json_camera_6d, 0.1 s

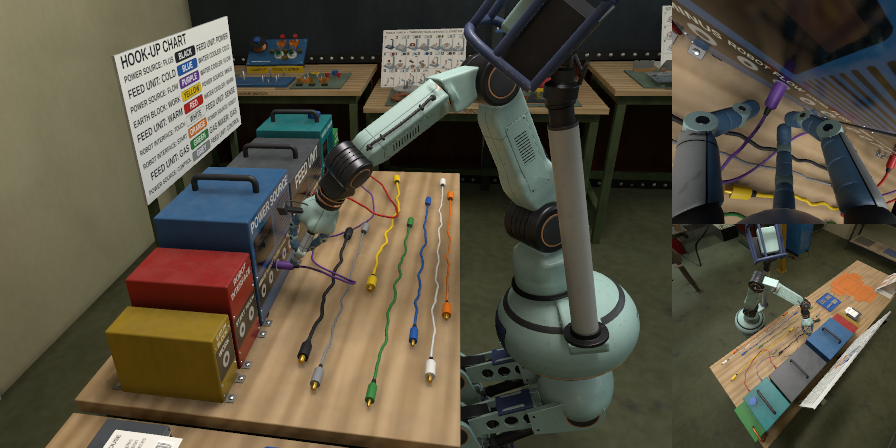R -82 53 1238, -43 67 60, 18 -59 79, 23, tips 0 -40 146, 8 5 147, -8 5 147. Base. Camera 719, -5 -89 -46
{"arm": {"position": [-0.082, 0.053, 1.238], "rotation": [-0.885, -0.446, -0.133, 0.181, -0.591, 0.786], "gripper": 0.023, "thumb": [0.000, -0.040, 0.146], "index": [0.008, 0.005, 0.147], "middle": [-0.008, 0.005, 0.147]}, "base": [0.000, 0.000, 0.000]}

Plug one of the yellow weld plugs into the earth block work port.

{"arm": {"position": [-0.059, 0.031, 1.222], "rotation": [-0.892, -0.410, -0.188, 0.103, -0.591, 0.800], "gripper": 0.024, "thumb": [0.000, -0.040, 0.146], "index": [0.009, 0.005, 0.146], "middle": [-0.008, 0.005, 0.147]}, "base": [0.000, 0.000, 0.000]}
